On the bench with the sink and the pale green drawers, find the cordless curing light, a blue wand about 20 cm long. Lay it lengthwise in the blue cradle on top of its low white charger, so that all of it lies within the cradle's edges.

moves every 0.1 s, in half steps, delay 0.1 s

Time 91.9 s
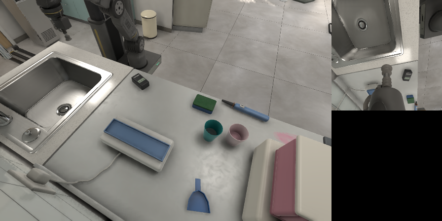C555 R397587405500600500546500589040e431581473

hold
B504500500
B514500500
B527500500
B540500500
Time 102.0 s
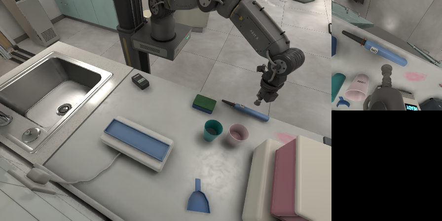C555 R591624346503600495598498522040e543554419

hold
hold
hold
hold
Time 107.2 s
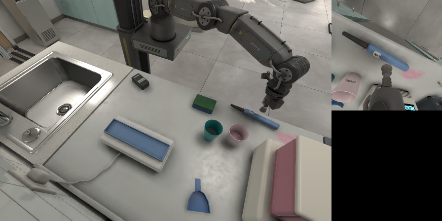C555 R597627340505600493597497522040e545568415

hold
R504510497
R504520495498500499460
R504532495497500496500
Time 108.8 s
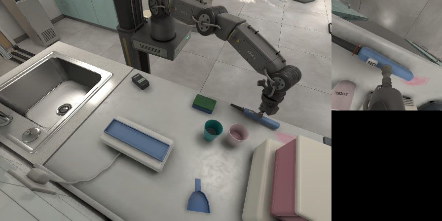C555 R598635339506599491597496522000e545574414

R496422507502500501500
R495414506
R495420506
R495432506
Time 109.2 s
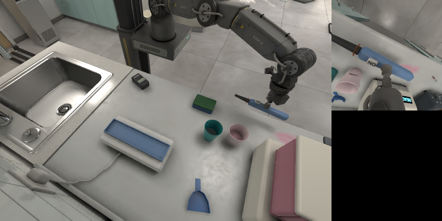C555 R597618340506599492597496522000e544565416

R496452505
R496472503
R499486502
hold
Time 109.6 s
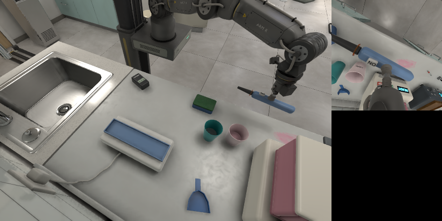C555 R596609341506599492597496522000e543559417

hold
hold
R486498502
R469498505500498500500
R442494509
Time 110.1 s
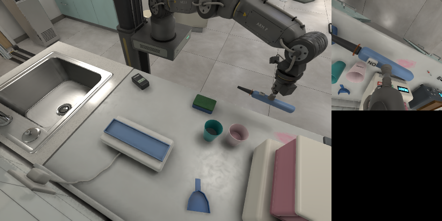C555 R595609341506600492597496522000e543557418

R419494511500496500500
R401492512
R392492507502496501500
R392494503
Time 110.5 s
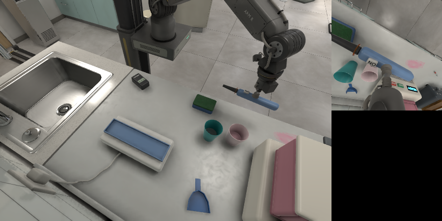C555 R579608344507599492597496525000e534538422

R390496497499498502500
R391496491499496502500
R391496487
R393498481500496500500
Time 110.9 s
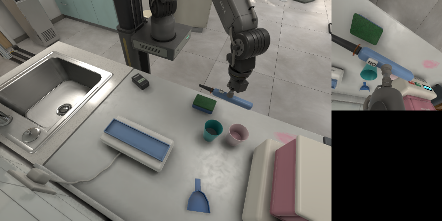C555 R554607343506599492596496527000e523528424

R394498475500496500500
R395500469
R395502464500498500500
R397502461500496500500
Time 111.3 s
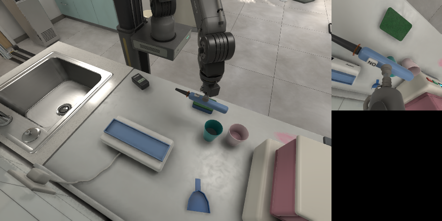C555 R531607338506600493596496529000e513526422

R399500457500496500500
R403504453500496500500
R405504449
R406504445499496502500
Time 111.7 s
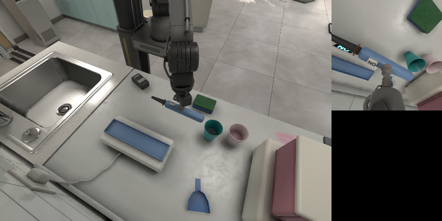C555 R508607328507600493595496532000e503532415

R408506442497496501500
R412506444494498499500
R416504448491498500500
R430502457490498502500
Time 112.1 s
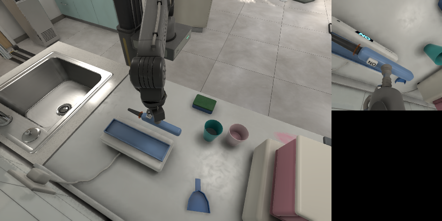C555 R488609316507599492594496535000e493545406

R446504465490498502500
R463502475
R477502484497500501500
R488500492
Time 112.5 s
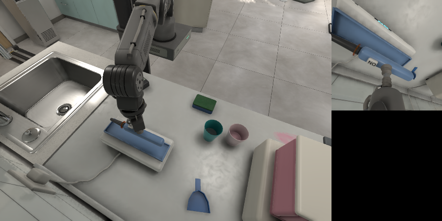C555 R475609308506599486593499536000e486558402

R496500498
hold
hold
R501510503
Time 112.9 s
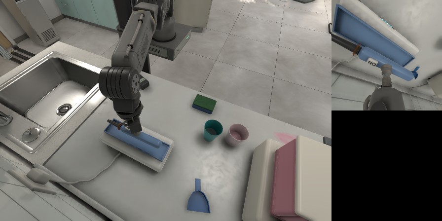C555 R474610307506599486593500536000e485561401

R500522504
R501536507503500499500
R501546507508500497500
R501542503507500499500
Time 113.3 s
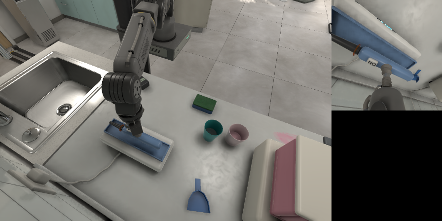C555 R474616309506599488593499536000e485560401

R498532499
R500522500
R500516500
hold
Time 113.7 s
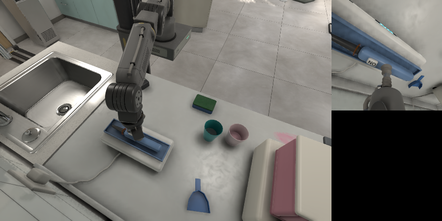C555 R474622309506599490593498536000e485566400

R500504500501500498500
hold
hold
R500504500500500500530
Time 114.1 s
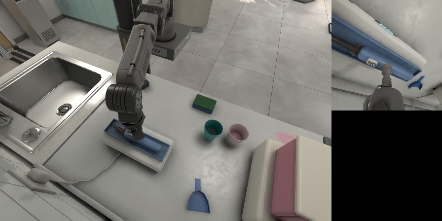C555 R474623309506599490593498536000e485567400

hold
hold
hold
hold
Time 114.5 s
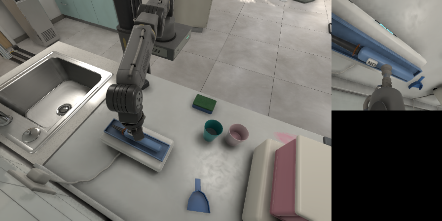C555 R474623309506599491593498536040e485567399

hold
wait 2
R500500500
R500494500
R500488500
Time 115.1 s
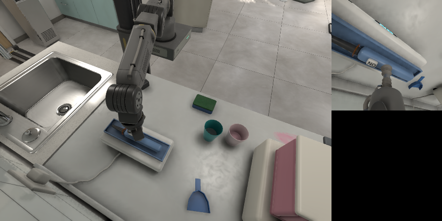C555 R474623309506599491593498536040e485567400

R499476502
R499460506
R502442514
R505432522
